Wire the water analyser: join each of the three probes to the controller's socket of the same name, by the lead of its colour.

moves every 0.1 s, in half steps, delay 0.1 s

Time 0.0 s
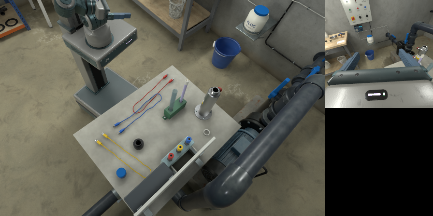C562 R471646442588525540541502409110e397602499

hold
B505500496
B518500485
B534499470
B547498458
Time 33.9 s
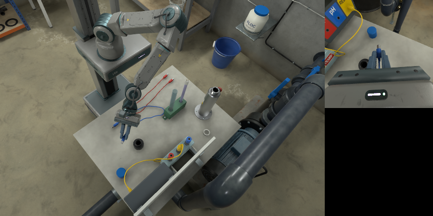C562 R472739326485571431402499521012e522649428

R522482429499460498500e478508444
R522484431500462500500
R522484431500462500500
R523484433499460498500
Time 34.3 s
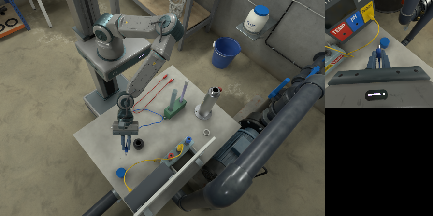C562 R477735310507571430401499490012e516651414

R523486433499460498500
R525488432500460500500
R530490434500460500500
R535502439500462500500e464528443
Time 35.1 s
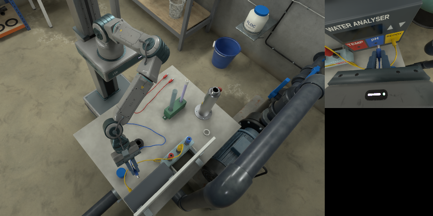C562 R490737287544571444421500438012e501662390

R508542494500488500500
R504524498500496500500
R500508500
hold
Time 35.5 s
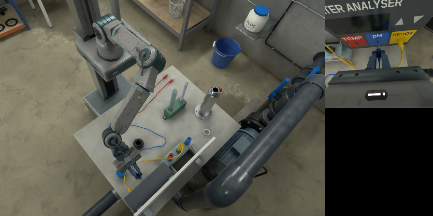C562 R492744286548571448427500432012e500666387

hold
R504498494500498500500
R510498489
R513498485499498498500
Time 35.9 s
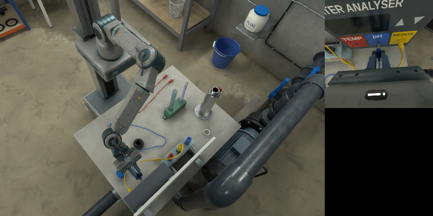C562 R492743284549571448427500431012e499667387

R515500485
R514498483
R516500482
R518502481
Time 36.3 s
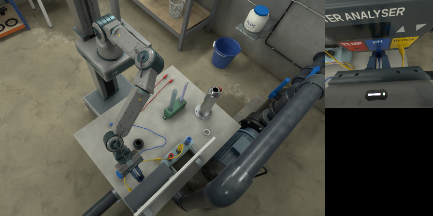C562 R495743282549571449428500431012e499668386

R516502482
hold
R515502485
hold
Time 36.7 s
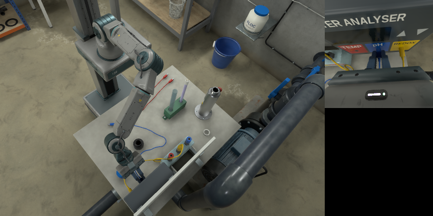C562 R496743281549571449428500431012e498668385

hold
R505502496
R499500503
R500500504
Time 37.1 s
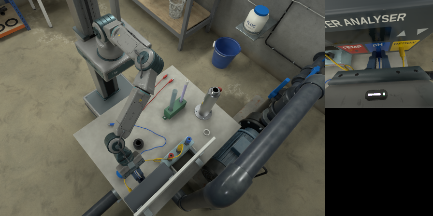C562 R496743281549570448427500431012e499668386

R500500504
R499500503
hold
R500500504500498500524
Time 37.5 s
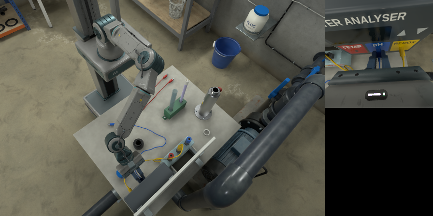C562 R496743281549570448427500431012e499668386

hold
R501498502
R497498499
R496496500
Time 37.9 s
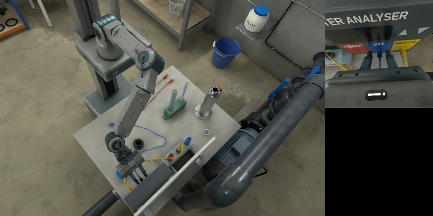C562 R496743281549570448428500431036e499668386

R488482512
R483468525500502500500
R476466535500514500500
R474476540500526500500e534468542
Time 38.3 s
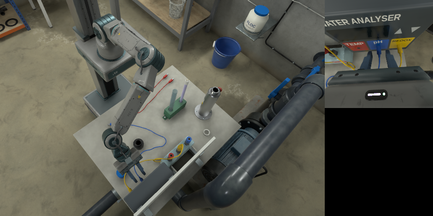C562 R492738286547570446425500434036e500662389

R474488540500534500500
R474494540501538502500
R474498540501540502500
R474500540500540500500
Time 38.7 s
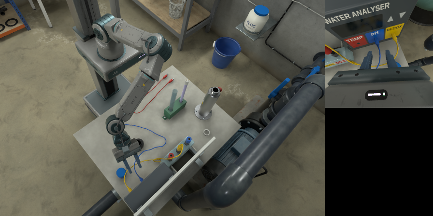C562 R486737294532570436411500455036e508657399

R474504540500538500500
R472506541500538500500
R474506542500538500500
R475506543500540500500
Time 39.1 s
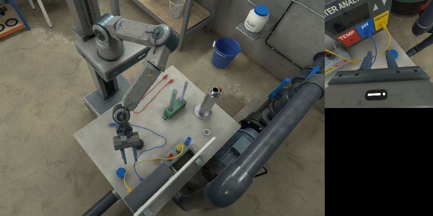C562 R481737302514570430402500481036e514654408

R475508543501540502500
R473510544501538502500e522492541
R475510543500538500500e518492536
R475510543500538500500e512486532
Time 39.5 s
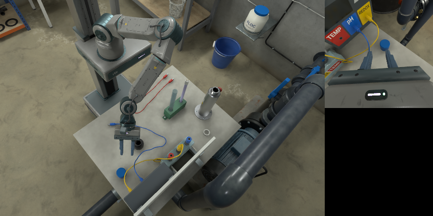C562 R476739310496570429400500505036e517652415

R475510543500538500500e503478527
R474510546500540500500e496472521
R476510545500540500500e487464515
R476510545500538500500e482464508
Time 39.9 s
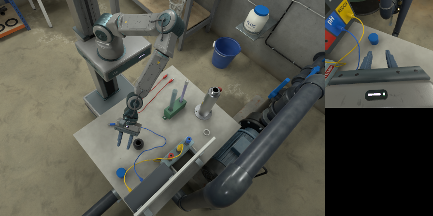C562 R470741320474570433407501536036e518647422

R476510545502538499500e477464501
R476510545502538499500
R476508545501538502500
R475510548501540502500
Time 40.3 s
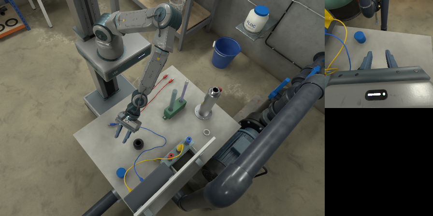C562 R465744330458570443420500560036e514641422

R477510547500540500500
R477512547500538500500
R480512548500538500500
R478512549502540499500
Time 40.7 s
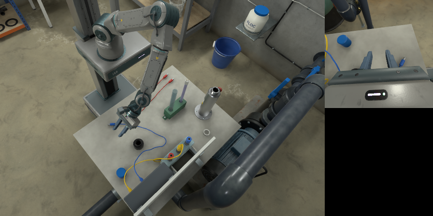C562 R461746340443570457440501580036e511638420

R478514549502540499500
R480514548500538500500
R481516547500538500500
R483518547500538500500
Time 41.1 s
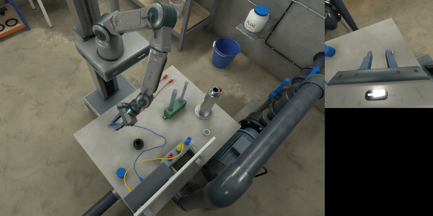C562 R457748349435571472461501592036e509637418

R483524540500538500500
R487526534501534502500
R490524522503528501500
R496520511502518499500
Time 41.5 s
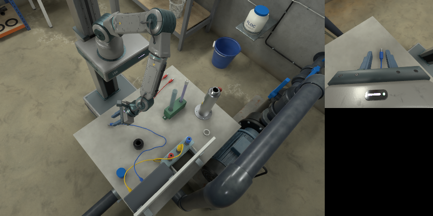C562 R453754357430570491487500599036e508641412

R499512503500510500500
hold
hold
hold
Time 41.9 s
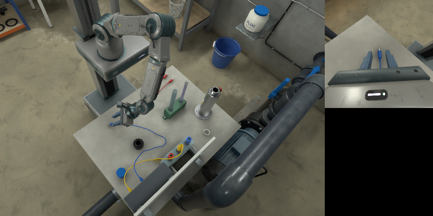C562 R453755357429570494492500600036e508642410

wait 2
R494514501500500500493
R487530501500500500489
R487540501
R493538499
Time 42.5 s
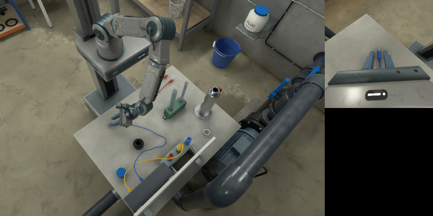C562 R452759357429570494492500600025e508645409

R497530499
R500524500
R500514500
R500506500
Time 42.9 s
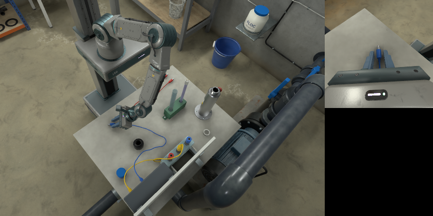C562 R451766357429570494492500600025e510651406

hold
R500500500499500498475
hold
hold
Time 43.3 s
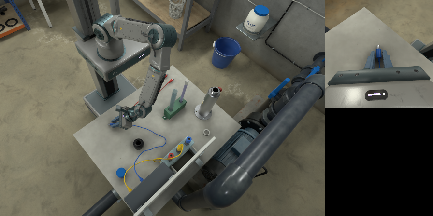C562 R451766357430571494492500600012e510650406

hold
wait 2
R500478500
R500456500498500496500
R503438501496506486500
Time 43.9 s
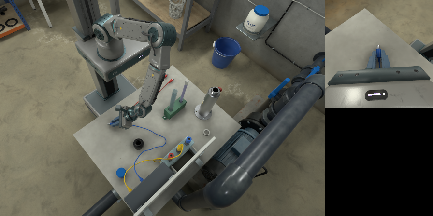C562 R451761357430572494492501600012e508646407

R507430501492512477500
R516424497489514470500
R524424496488516468500e430408535
R535428491488516468500e434422538
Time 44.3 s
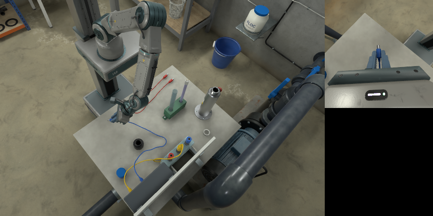C562 R454748357443582494500508600012e498632411

R548434486486516469500e436434534
R562442482486514469500e442446532
R569450479488514468500
R577462477488516468500
